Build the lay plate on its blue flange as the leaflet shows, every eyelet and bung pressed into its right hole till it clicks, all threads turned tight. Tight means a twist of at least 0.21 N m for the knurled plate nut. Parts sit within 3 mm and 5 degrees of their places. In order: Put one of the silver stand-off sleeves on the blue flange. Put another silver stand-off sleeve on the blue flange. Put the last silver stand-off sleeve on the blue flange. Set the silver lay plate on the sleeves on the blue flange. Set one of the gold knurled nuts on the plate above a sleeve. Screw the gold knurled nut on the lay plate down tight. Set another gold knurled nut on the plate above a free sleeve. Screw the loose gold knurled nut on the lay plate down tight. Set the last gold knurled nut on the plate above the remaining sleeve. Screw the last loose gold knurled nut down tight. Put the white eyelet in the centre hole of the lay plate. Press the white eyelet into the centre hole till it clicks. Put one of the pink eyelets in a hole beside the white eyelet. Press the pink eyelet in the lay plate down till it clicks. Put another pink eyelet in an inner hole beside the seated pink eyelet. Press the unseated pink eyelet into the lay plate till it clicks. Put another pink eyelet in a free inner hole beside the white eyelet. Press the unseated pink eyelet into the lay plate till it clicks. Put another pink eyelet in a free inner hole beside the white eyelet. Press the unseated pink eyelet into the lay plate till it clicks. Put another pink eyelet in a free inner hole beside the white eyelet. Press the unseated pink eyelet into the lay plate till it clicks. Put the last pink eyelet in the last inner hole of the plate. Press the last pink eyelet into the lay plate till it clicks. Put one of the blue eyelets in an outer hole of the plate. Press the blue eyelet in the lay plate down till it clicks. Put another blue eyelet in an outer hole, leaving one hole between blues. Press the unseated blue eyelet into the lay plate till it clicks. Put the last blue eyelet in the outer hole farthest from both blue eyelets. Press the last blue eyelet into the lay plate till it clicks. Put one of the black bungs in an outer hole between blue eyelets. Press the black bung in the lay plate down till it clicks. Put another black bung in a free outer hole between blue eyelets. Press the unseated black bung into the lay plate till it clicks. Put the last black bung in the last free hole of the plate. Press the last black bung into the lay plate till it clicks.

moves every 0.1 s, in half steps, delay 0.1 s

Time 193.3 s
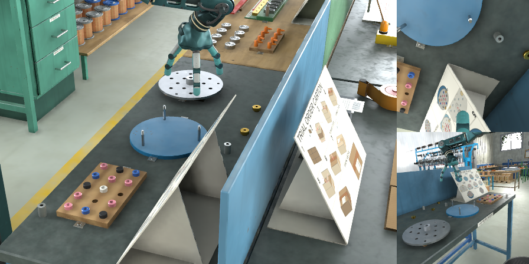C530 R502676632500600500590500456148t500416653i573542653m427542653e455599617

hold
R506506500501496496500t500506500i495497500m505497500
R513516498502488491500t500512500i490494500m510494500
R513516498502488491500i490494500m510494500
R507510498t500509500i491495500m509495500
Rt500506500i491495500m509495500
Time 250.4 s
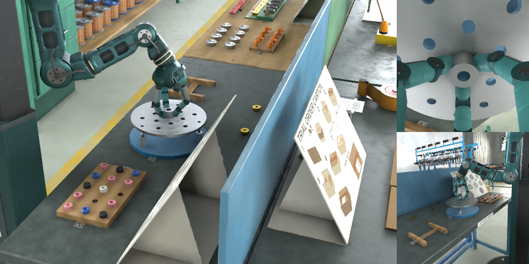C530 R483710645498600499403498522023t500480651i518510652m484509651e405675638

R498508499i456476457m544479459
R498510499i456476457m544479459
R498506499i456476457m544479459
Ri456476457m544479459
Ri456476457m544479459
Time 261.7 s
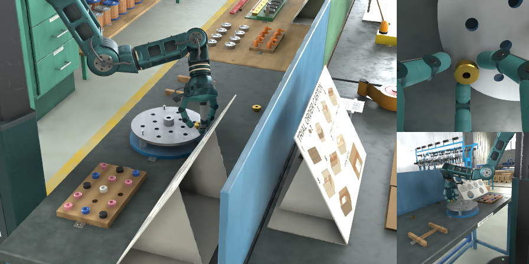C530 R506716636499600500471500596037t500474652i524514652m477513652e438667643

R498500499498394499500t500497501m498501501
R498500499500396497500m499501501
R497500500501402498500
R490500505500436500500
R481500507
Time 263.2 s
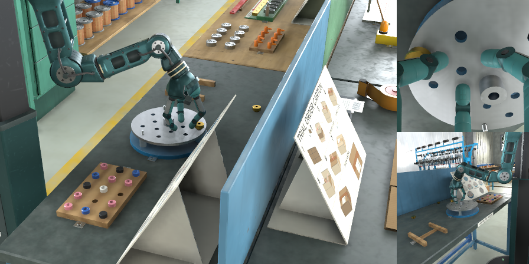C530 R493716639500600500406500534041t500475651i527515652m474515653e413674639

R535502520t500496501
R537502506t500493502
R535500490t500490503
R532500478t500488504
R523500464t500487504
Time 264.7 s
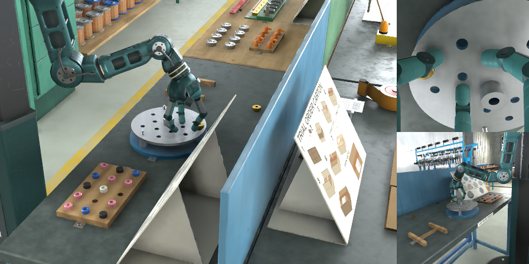C530 R494716636500600500406500534044t500470653i527515652m474515653e414674639

R525502538
R534502522
R539502507t500493502
R538502490t500491502
R532500478t500488503
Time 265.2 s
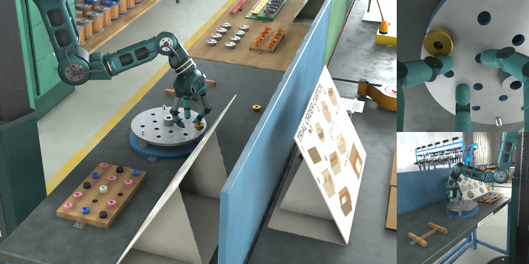C530 R499716644500600500405500533038t500479650i527515652m474515653e418673640

R522500466t500487503
R508502460t500490502
R493500462
R482498471t500502500
R485500487t500505500
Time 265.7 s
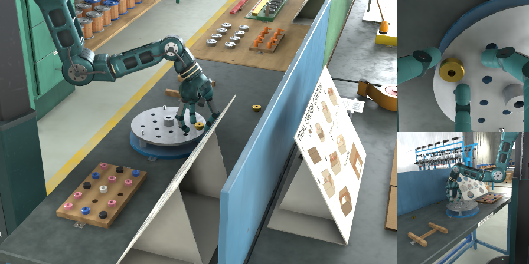C530 R502716635500600500406500533048t500464653i527515652m474515653e421673639

hold
R500500503
R502500501
R499500502t500501499
R487500499
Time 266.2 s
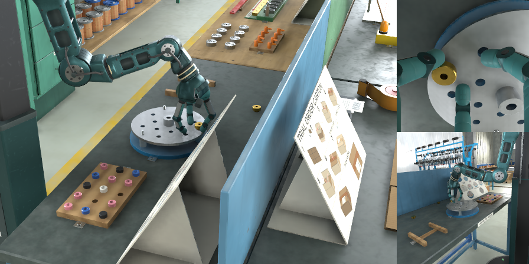C530 R500716634500600500406500533045t500469653i527515652m474515653e419673638

R475500502t500501499
R468500509
R470500519t500505499
R479500530
R493500539t500506499
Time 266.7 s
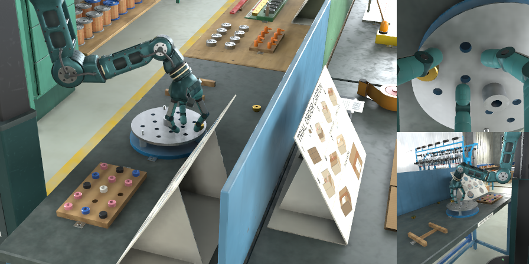C530 R495716635500600500406500534046t500467653i527515652m474515653e414674638

R511500542t500504499
R525502535
R533502520t500496501
R537502506t500493502
R536502489t500491503
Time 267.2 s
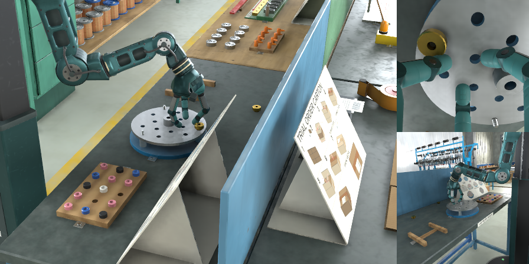C530 R497716643500600500406500533039t500478650i527515652m474515653e417673640

R532500478t500489504
R522500466t500488504
R508502457t500490503
R492500461
R480498474t500501500
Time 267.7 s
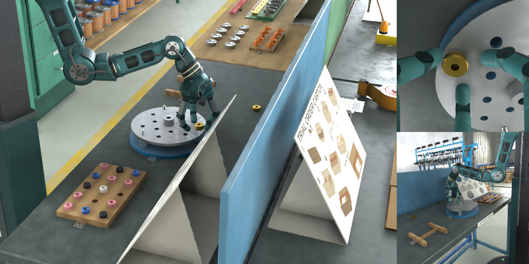C530 R503717637499600500405499533047t500465654i527515652m474515653e422672639

R472500489t500504499
R469500499t500505499
R471500509t500504499
R474500517t500505498
R481502528t500505498
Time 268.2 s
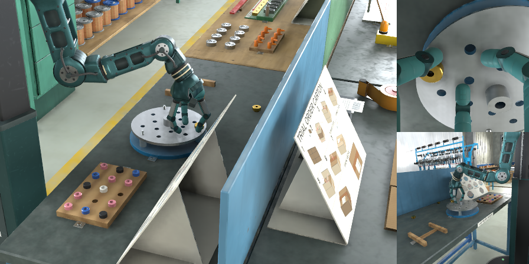C530 R496716635500600500406500533047t500466654i527515652m474515653e416674638

R493500536
R509500542t500504499
R525500538
R534502522
R539502507t500494502
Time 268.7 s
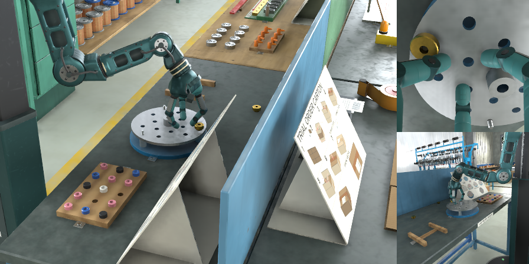C530 R496716642500600500406500533040t500477650i527515652m474515653e415674639

R538502490t500491503
R532500478t500488504
R520500465t500487504
R508500460t500490502
R502500473
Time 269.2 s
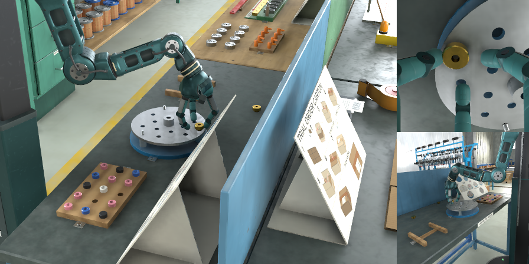C530 R503717639500600500405500532047t500466654i527515652m474515653e422672640

Rt500502500
Rt500505499
hold
hold
hold
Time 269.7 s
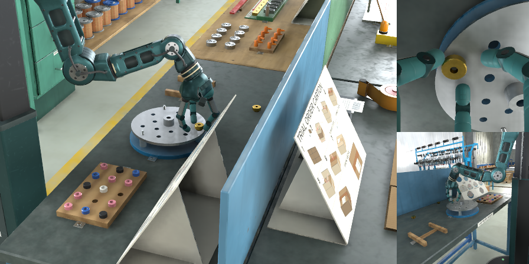C530 R503717637500600500406500533045t500469653i527515652m474515653e422672639

R489500491
R479500482
R471500485t500501500
R469500497
R469500508
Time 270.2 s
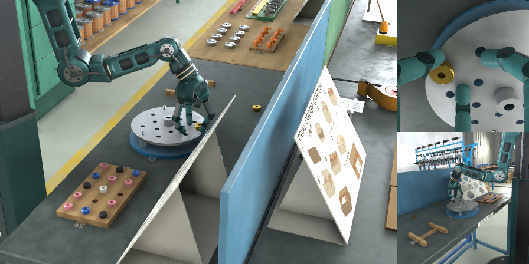C530 R499716634500600500406500533046t500467653i527515652m474515653e419673638

R471502518t500504499
R479502530t500505499
R493500539t500506498
R510500543
R524500537
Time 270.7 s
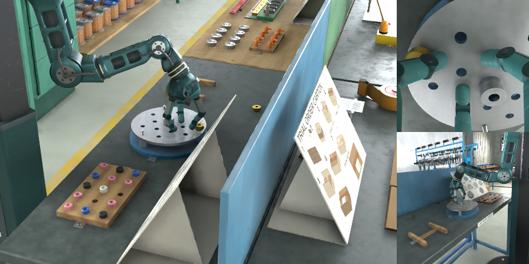C530 R494716639500600500406500534041t500474651i527515652m474515653e413674639

R534502522t500496501
R537502506t500494502
R536500489t500492503
R531500477t500489504
R523500464t500488504
